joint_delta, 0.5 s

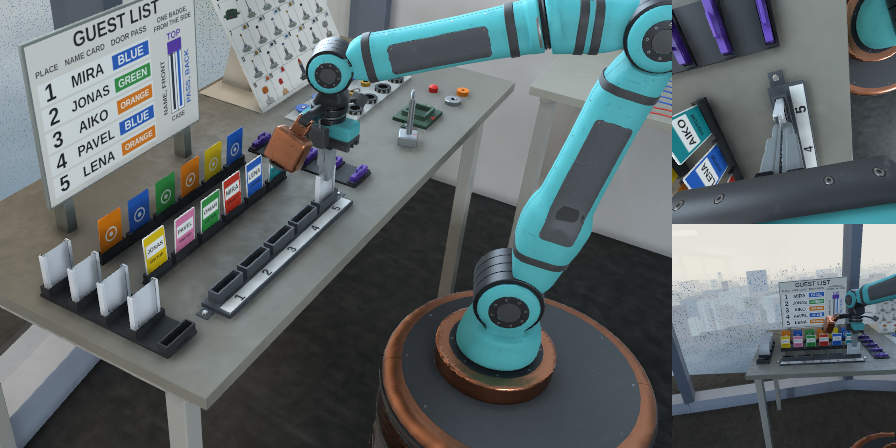R joints -16 -18 127 0 71 -70, 438 105 862, 0 0 -100, -100 9 0, 0. Camera -102 1331 1666, 32 -76 -57, -91 -42 6

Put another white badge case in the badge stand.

R500501500500500500524
